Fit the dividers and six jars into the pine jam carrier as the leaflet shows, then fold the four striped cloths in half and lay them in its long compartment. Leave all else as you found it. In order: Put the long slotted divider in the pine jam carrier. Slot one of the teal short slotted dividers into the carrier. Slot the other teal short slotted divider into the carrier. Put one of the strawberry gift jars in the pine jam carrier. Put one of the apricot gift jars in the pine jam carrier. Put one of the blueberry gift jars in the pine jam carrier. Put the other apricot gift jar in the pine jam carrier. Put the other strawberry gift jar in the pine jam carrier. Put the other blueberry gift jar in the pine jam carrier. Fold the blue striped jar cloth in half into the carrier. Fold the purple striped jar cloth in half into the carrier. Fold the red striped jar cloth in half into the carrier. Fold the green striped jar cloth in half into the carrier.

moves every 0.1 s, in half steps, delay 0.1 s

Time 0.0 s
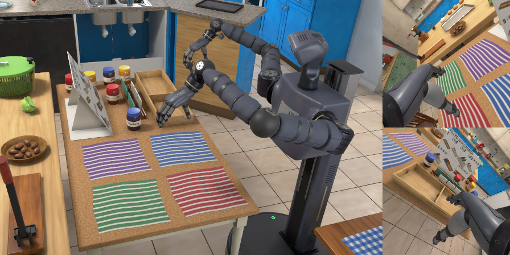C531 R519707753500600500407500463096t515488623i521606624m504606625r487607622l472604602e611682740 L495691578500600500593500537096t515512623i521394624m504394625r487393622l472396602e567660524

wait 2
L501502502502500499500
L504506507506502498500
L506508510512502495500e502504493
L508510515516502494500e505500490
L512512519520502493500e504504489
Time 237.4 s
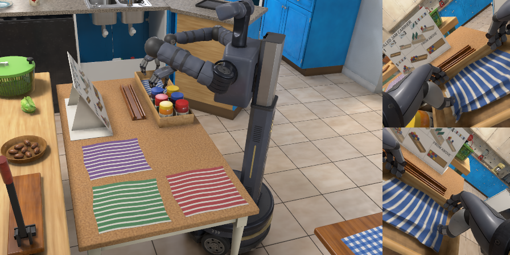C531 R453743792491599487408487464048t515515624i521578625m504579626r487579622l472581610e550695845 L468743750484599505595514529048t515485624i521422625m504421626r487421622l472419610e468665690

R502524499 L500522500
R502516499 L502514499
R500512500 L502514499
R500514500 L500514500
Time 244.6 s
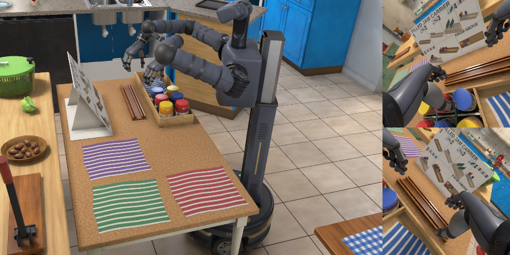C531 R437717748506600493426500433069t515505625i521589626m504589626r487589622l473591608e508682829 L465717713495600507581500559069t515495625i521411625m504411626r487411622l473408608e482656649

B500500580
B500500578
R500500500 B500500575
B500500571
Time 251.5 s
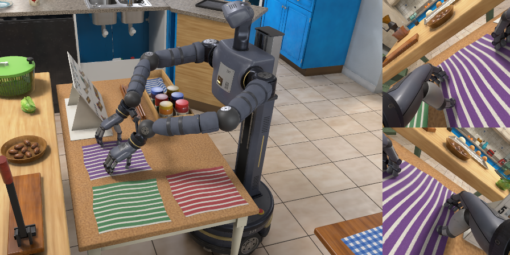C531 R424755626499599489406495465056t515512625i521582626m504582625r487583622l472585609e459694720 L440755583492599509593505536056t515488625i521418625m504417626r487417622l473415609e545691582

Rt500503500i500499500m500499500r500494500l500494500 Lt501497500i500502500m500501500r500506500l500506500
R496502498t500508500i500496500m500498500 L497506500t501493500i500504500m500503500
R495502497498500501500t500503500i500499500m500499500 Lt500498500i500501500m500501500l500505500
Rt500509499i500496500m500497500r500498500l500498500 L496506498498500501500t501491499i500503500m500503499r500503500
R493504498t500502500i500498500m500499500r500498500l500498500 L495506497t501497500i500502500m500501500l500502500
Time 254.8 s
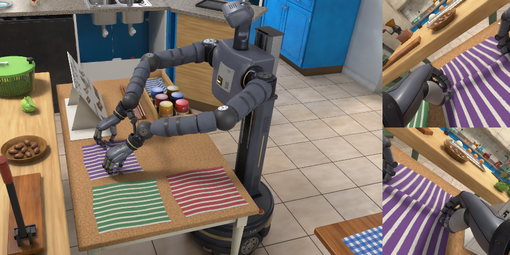C531 R420756625494599487406490466015t515534623i521562625m504564625r487561621l472563609e459695718 L436755582487599506593510536017t516469623i521437625m504436625r488440622l472437609e543692583

Rt500505499i500497499m500499499 L496504498t500497500i500501500m500501500r500501500l500501500
R497500497500500503500t500498502i500499501m500497501 L497504497498500504500t501487496i500506498m500503499l500502500
R496502498498500504500t500499502i500499501 L497506497t500499500i500501500m499500500r500503500l500503500
Ri500499501m500497501l500501500 L496504498500500503500t501492497i500504499m500502499l500503500
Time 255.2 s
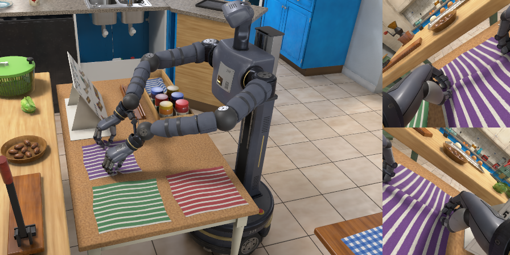C531 R419755624492599486407487466012t515535623i521561625m504562625r487560622l472562609e460695718 L435755581484599505592513536007t516462622i521441624m504439624r488441622l472439609e543692583

Rt501508498i500496499m500498499r500497500l500497500 Lt499507502i500499501m500501501r500499500l500499500
Rt500499500i500499500m500499500r500501500l500501500 Lt500499500m500500501r500501500l500501500
Rr500501500l500501500 Lt501492498i500504499m500502500
Lt501485495i499508497m500504498r500502500l500502500
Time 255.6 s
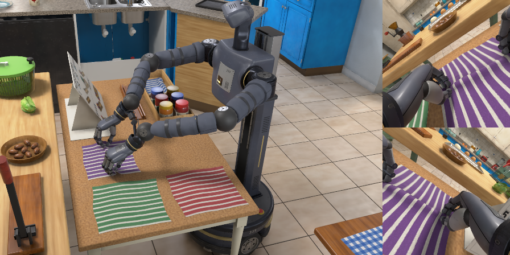C531 R419755624491599485407486466008t516536624i521559625m504560625r487559622l472561609e459696718 L434755581483598505592514536007t516463622i521441625m504440625r488442622l472440609e543692583

Rt499496501 Lt501488496r500502500
L502502499t500494498i500505498m500503499l500502500
Rt499496501 Lt500498499i500504499
Rt499495501 Lt499500501i500503500m500502500r500501500
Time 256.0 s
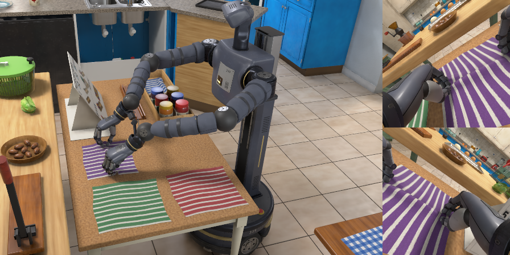C531 R419755624491598485407486466009t516536624i521559625m504560625r487560622l472562609e459696718 L435756581483598505592514536000t517456621i521443624m504441625r488444622l472442609e543692583

Rt498495501 Lt499501501i500502500
Lt499501501i500501500r500502500l500501500
Rt498495502 Lt499503501i500499500l500502500
R501502502502500499500t498493502i500502500m500501500r500502500l500501500 Lt499504502
Rt498492501 Li500498501m500501500
R503504500502500496500t498491501i500503500m500503500r500503500l500503500 L500504500t499504501
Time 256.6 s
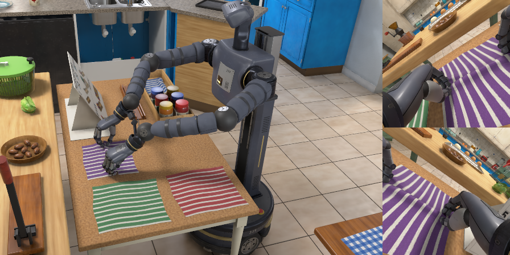C531 R419755624491599486407487466011t515534625i521560625m504561625r487561622l472563609e459695718 L435755581483598505592514536002t516459623i521444624m504442625r488446622l472445609e543692583

R504504502t498491501 Lr500501500
R504504502502500496500t499490501i500503500m500503500r500503500l500503500 Lt499504501
R504504502t499490501 L502504499500500497500t499505501i500499500m500499500r500498500l500498500
R506504500500498497500t499489500i500503500m500503500r500502500l500503500 L503504500502500496500t499508501i500496500m500497500r500493500l500493500
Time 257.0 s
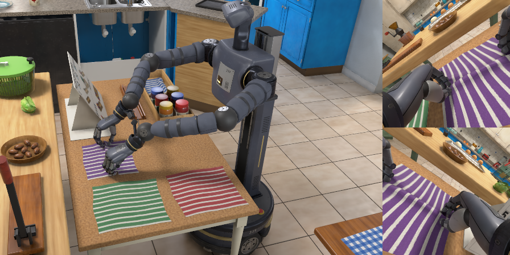C531 R419755624493599487406489467018t515530624i521564625m504564625r487564622l472566609e459695718 L435755581483598505592514536003t516460623i521442625m504442625r488447622l472445609e543692583

R506504500500498497500t499490500m500502500 L504504502502500496500t499509501i500495500m500496500r500493499l501492500
R504504502t499489500i500502500m500503500r500503500l500503500 Lt499511502i500495500m500494500r500492500l501492500
R504504502502500499500t500491501r500502500 L504504502500500497500t499512502r500494500l500494500
R506504500t500490501i500503500m500502500r500503500l500502500 L504504502502500496500t499514502i500497500m500496500r500495500l500495500
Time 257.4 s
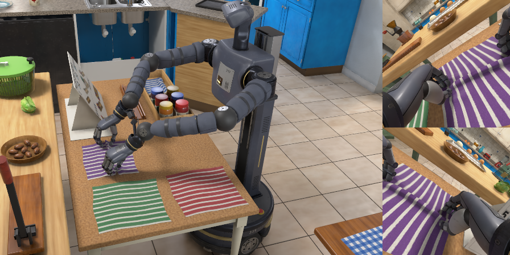C531 R420755625495599487407490466027t514525624i521566625m504567625r487567622l472569609e459695719 L435755581485599506593512536012t516463622i521437625m504436625r488438622l473435609e543692583

R506504500500500497500 L504504502t498515502
R506504500t500492501m500501500 L504504502t498514502
R504504502502500499500 Lt499513502
Rt500494501 Lt499512502
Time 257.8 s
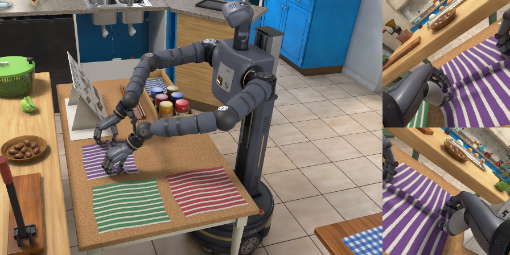C531 R420755625496599487406492466031t515522624i521569625m504569625r487569622l472571609e459695719 L436755581487599506593510536022t515471623i521435625m504434625r487434621l473432609e543692583

Rt500495501 Lt499511502
L501508502500500497500t499510502
Rt499496501 Lt499510502
Rt499497501
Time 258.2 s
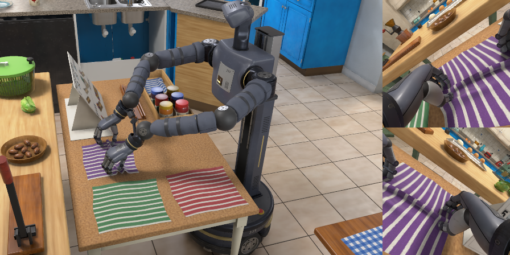C531 R420755625496599488406492466031t515522624i521569625m504569625r487569622l472571609e459695719 L436755581487599506593509536024t515473624i521435625m504434625r487434621l473432609e543692583

Rt500499500r500498500l501498500 Lt499509502
R504504499t500505499i500497500m500498500r500494500l501494500 L503508500
R504504499500500497500t500505500m500497500r500497500l500498500 L503508500502500496500
R503504500500500500500t501506499m500498499r500497500l500497500
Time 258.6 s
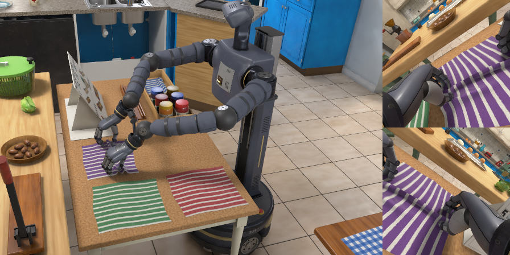C531 R421755625496599488406492466027t514525624i521568625m504568625r487566622l473567609e459695719 L436755581488599507593509536023t515472625i521435625m504434625r487434621l473432609e543692583

R501502502t501500500m500499500r500499500l500500499 Lt500502500m500499500r500503500l500503500
R501502502t501503500i500499500m500499500r500496500l500497500 L504508502500500500500t501495499i500502500m500501500r500505500l500505500
R503502500498500501500t501509498i500496499m500497499l500497500 L504508502498500501500t500497500m500504501r500502500l500502500
Rt500504500i500497500m500497500r500500499l500499500 L504506502t501495499m500501500r500502500l500502500
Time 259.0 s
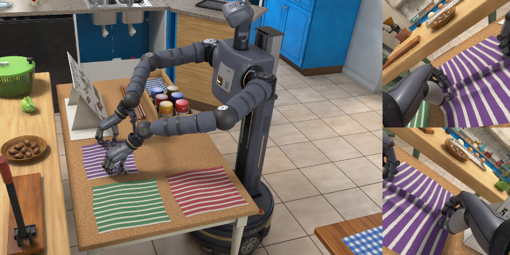C531 R422755625496599488406492466023t515528624i521566625m504566625r487563622l472565609e459695719 L436755582489599507593508536021t515471624i521436625m504434625r487437621l473435609e543692583

R503502500500500503500t500505499i500497500m500498500r500498500l500498500 L504506502500500503500t500501500m500501500
R501502502500500503500t500496501i500501501m500501501r501500500l500499500 Lt500498500i500501500m500501500r500504500l500504500
R503500500t500499500i501500500m499500500r500497500l500497500 L501506502500500503500t501491498i500505499m500504499
R503500500498500501500t500506499i500496499m500498500r500497500l500497500 L504506502498500504500t500498500i500504500m500504500r500501500l500501500
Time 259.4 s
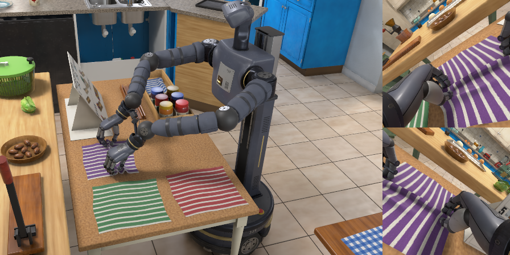C531 R422755626494599487407490466016t515532623i521563625m504564625r488561622l472563609e459695720 L437755582487599507593510536017t515468624i521437625m504436625r487440622l472438609e544692582

R503502500498500504500t500502501i500495500m500495500r500498500l500499500 L504506502t500495499i500502500m500502500r500501500l500502500
R504502502498500504500 L503506500498500504500t501486496i500506498m500503499r500502500
Rt500500501i499500500m500499500r500497500l500497500 L501504502t502477490i500512495m500506497r500503500l500503500
R503502500498500501500t501512496i499493497m500496498r500496500l500495500 Lt502481492i500510496
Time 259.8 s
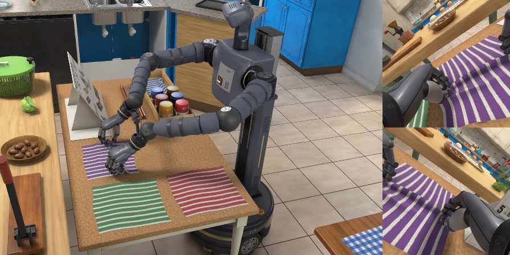C531 R423755626492599486407488466008t515536624i521559625m504559625r488559622l472561609e458695721 L438756582485599505592512536001t516458622i521443624m504441624r487442622l472440609e546692581

R500502500t502519493i500490497m500494498r500496500 Lt501488495i499508497m500504499r500502500
Rt501514495i500493498m500496499 Lt501491497i499508498m501502500l500501500
Rt501507498i500495499 Lt501492497i499507498l500501500
Rt500503499i500496499r500498500l500498500 Lt501494498r500502500l500502500
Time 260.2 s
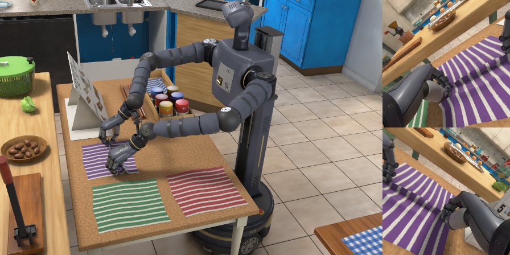C531 R423756626492599485407487466000t516544622i521556625m504555624r488554622l472556609e458696721 L438756582484599505592513536000t516455621i521442624m504443624r487444622l472442609e546692581

Rt500500501i500497499 Lt500497499i500505498m500502500
Rt500501500m500500501r500498500
Rt500499501i500498500 L502498499500500503500t500499500i500504499m500501500
Rt500499500r500499500l500499500 L503494497498500504500t500501501i500503500
Rt500498500r500499500 L500490497498502504500t500501501i500502500m500499500
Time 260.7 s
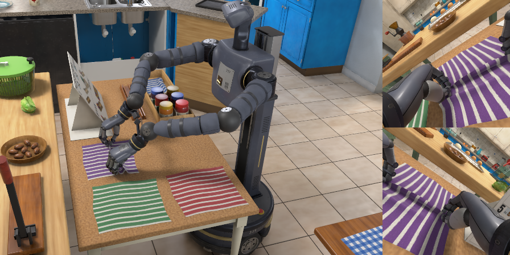C531 R423756626492599485407487466000t515542623i521556625m504555625r488552622l472554609e458696721 L438755582483598505592514536000t516456621i521444624m504444624r487446622l472444609e546692581

Rt500498500r500499500l501498500 L497484497497506503500t500504501i500499500r500497500l500497500
Rt500498501r500499500 L494484500495510497500t500511502i500493501m500494501r500492500l501493500
L493486501493512492500t500509502i500495501m500496501r500495500l500495500
L491492502495514491500t500512502i500492501m500492501r500491500l500492500
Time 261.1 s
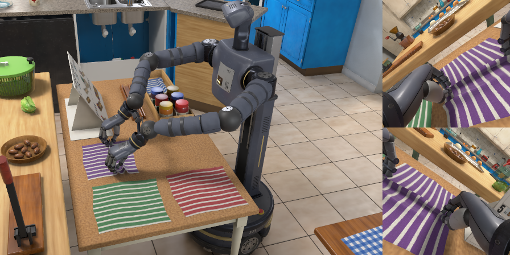C531 R423756626492599485407487466000t515540623i521555625m504555625r488551622l473552609e458696721 L437752582484599503594515531009t515464623i521440625m504440625r487441622l473439609e547691581

Ri500501500 L493500501495514491500i500494500r500493500l500493500
L494506502496514493500t500505500l500494500e482496510
Rt500498500e500494500 L497512503496510495500
L498512501496506498500
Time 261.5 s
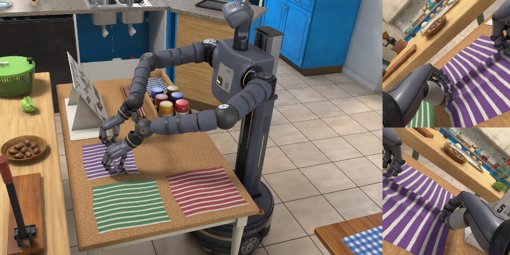C531 R423756626492599485407487466000t515540624i521556625m504555625r488551622l473552609e458696721 L436753582490599501597510521024t515472625i521434625m504434626r487434622l472432609e543690583

L501514502
L503514500
L500510500
L500508500
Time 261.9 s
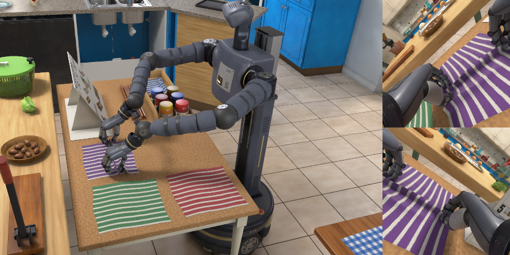C531 R423755626492599485407487466001t516539623i521556625m504555625r488551622l473552609e458695721 L436755582490600500598510519024t515472624i521434625m504433626r487433622l472431609e542690583

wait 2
L503508500t500499500m500501500r500503500l500503500
L504508499501500502500t500495499i500502499m500502499r500506500l500506500
L504508499t501489498i500505499m500503499r500505500
L506508500500500503500t501484495i500508498m500504498
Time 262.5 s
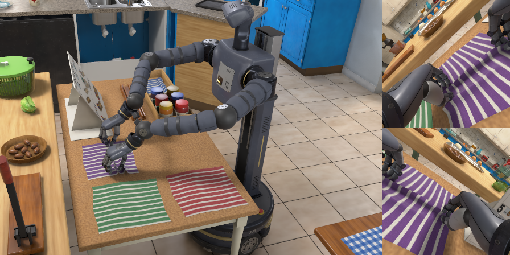C531 R423755626492599485407487466002t515539624i521556625m504555625r488551622l473552609e458695721 L436755582490599500598510519022t515471624i521434625m504434625r487436622l472434609e543690583

Lt502478492i499510497m500506498
L503502500500500503500t502485495r500502500l500501500
L503500500498500504500t502488495i500507498m500505499l500502500
L503500500498500504500t502487494i500510497m500505499r500502500l500502500
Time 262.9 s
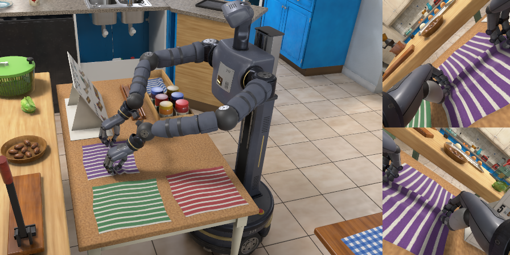C531 R423755626492599485407487466002t515538624i521556625m504555625r488551622l473552609e458695721 L437756582488599500598512519000t516455619i520441623m504440623r487439622l472437609e544691582

L502500499500500503500t502487494r500502500l500503500
L500500500501500504500t502486494i499512496m500504499r500503500
L500502500500500506500l501502500
L500502500500500506500t501487494i500512496m500504499r500502500l501502500
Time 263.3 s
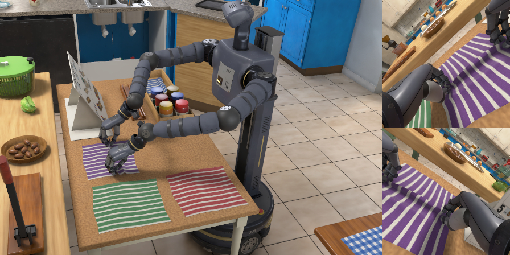C531 R423755626492599485407487466002t515538624i521556625m504555625r488551622l473552609e458695721 L437756582485599499597515519000t516453620i521441624m504443623r487442622l472441609e546691581

Lt501489495i500512497r500502500l500502500
Lt501490496i500511497m500503499
Lt501492497i499510497l500501500
Lt501493498i499508497m500502500r500501500l500501500
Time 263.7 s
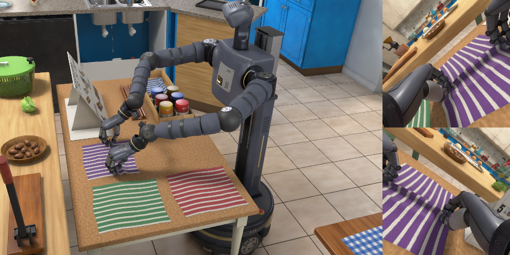C531 R423755626492599485407487466002t516538624i521556625m504555625r488551622l473552609e458695721 L437756582483598499597517518000t516454620i521442625m504444623r487445622l472443609e546691581

Rt500501500i500499500 Lt500495499i499508498r500501500l500501500
Rt500507498i499496499m500498499 Lr500501500l500501500
Rt501512496i499493498m500497499 Lt501494498i499509497m500503499r500502500l500502500
Rt501515494i499492497m500496498 Lt501493497
Rt502514495m500497499
Li500509497
hold
Rr500499500
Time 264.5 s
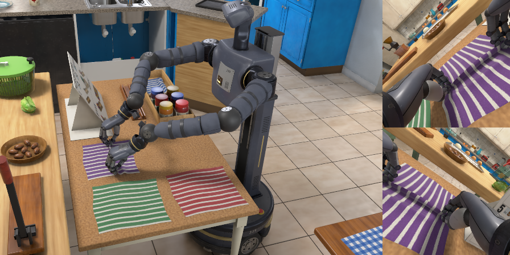C531 R423756626492599485407487466000t515542623i520555625m504553624r488551622l473552609e458695721 L437755582482598499597517518000t516454621i521442625m504445624r487448622l472446609e546691581

R500498500
L502502499
R500496500 L502500499
R500496500 L502498499
R500492500 L500494500
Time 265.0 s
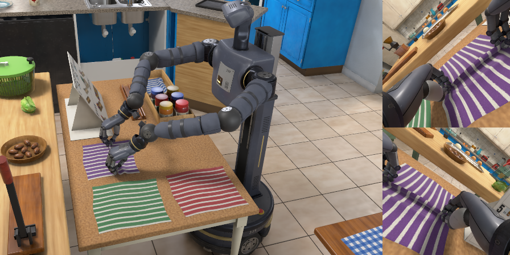C531 R423755626492599485407487466000t515542623i520555625m504553624r488550622l473552609e458695721 L437755582483598499597517519000t516454621i521442625m504445624r487448622l472446609e547691581

R500490500 L500490500
R503488500 L500488500498500501500
R503486500 L501486502
R503484500 L501484502
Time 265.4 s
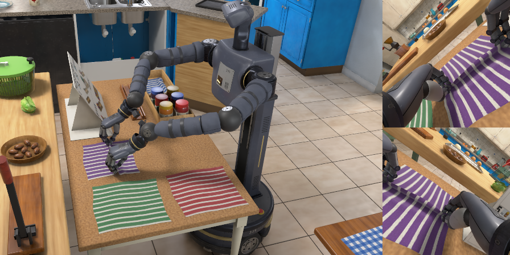C531 R424753626492599485407487466000t515542623i520555625m504553624r488550622l473552609e458694721 L437754582482598499597517519000t516454621i521442625m504445624r487448622l472446609e547690580

R501482502 L501480502
R501480502 L501480502
R501478502 L501478502
R503476500 L503476503
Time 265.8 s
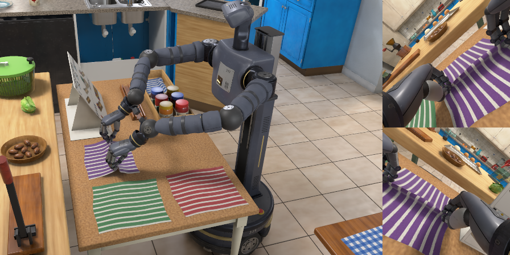C531 R424749626492599485407487466000t515542623i520555625m504553624r488550622l473552609e458692722 L438750582482598499597518519000t516454621i521442625m504445624r487448622l472446609e548689580

R503476500 L504476502
R503478500 L503476500
R501480502 L501478502
R501480502 L501480502
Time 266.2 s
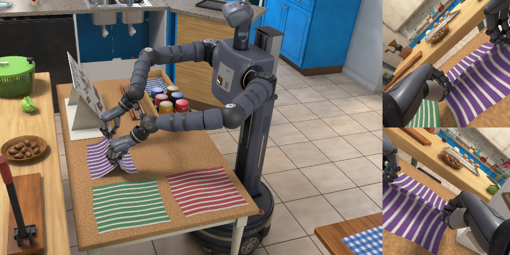C531 R424745626492599485407487466000t515542623i520555625m504553624r488550622l473552609e457690722 L438745582482598498597518518000t516454621i521442625m504445624r487448622l472446609e549687579

R501484502 L501486502
R501488502e499488498 L500490500
L500494500
hold
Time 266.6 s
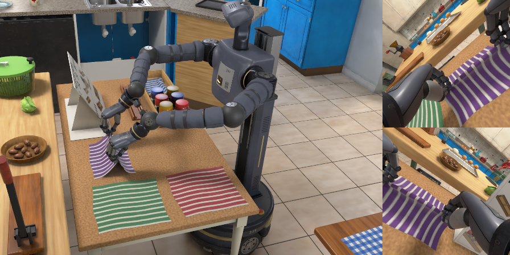C531 R425741626492599485407487466000t515542623i520555625m504553624r488550622l473552609e457688723 L438742583482598499597518518000t516454621i521442625m504445624r487448622l472446609e549685579

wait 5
L501498502
hold
hold
hold
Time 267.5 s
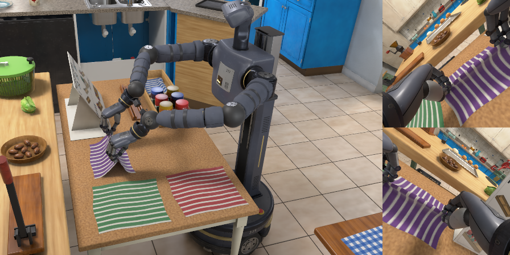C531 R425741626492599485407487466000t515542623i520555625m504553624r488550622l473552609e457687723 L439741583482598499597518518000t516454621i521442625m504445624r487448622l472446609e550685579

R502496499 L503496500502500499500
R503490500502500499500 L504490502500498497500
R504480502503498497500 L508478503502496496500
R507470502503496497500 L512470505503494495500
R510458502503494495500 L518458505506492492500e507468499
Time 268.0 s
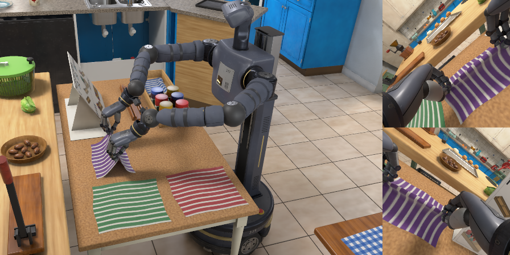C531 R425739626493599487407488465000t515542623i520555625m504553624r488550622l473552609e457686723 L440739583484599499597516520000t516454621i521442625m504445624r487448622l472446609e550684579

R511450504505492493500 L519450507508492491500
R512448505505490493500 L521444506508490491500
R511448504505490493500e501468502 L522446507506490489500
R512452505505492493500e503466503 L525448510506490489500
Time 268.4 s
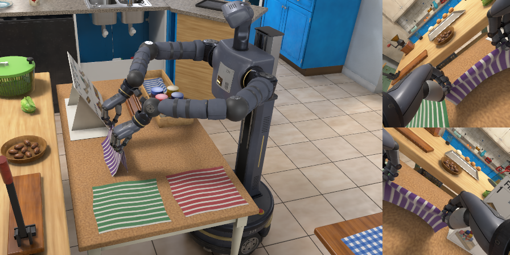C531 R428729627498599489409493460000t515542623i520555625m504553624r488550622l473552609e457682724 L444729584490599503596509527000t516454621i521442625m504445624r487448622l472446609e552677579

R517452507503492495500 L526452512506492492500
R521456511505492496500 L532458515503492495500
R526460514503494497500 L537462521502494496500
R530466519502494499500 L541468525503494497500
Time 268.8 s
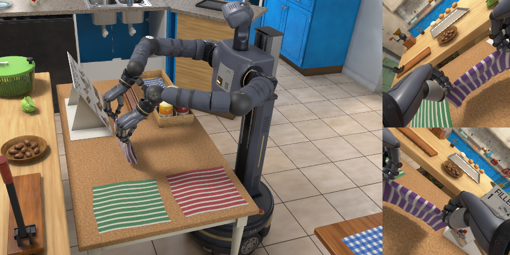C531 R431719629502600492411498454000t515542623i520555625m504553624r488550622l473552609e457675725 L450719587496600507594502533000t516454621i521442625m504445624r487448622l472446609e555672578

R535470522500494497500 L542472527502494499500e533476492
R537472524500494497500 L545474527500494500500
R538474525500494500500 L544472528500496500500
R538474525500494500500 L545474527500496497500
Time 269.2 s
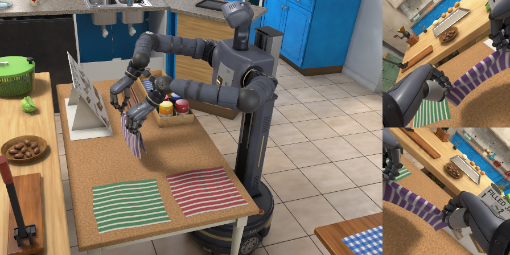C531 R438713633504600493413500450000t515542623i520555625m504553624r488550622l473552609e457672730 L459712593496600507593501538000t516454621i521442625m504445624r487448622l472446609e562667576

R540474524500494500500 L545476527500494497500
R538474525 L545474530500494500500
R538474525502496499500 L545474530500496500500
R538472525502494499500e503478521 L546474528500496500500e528482499
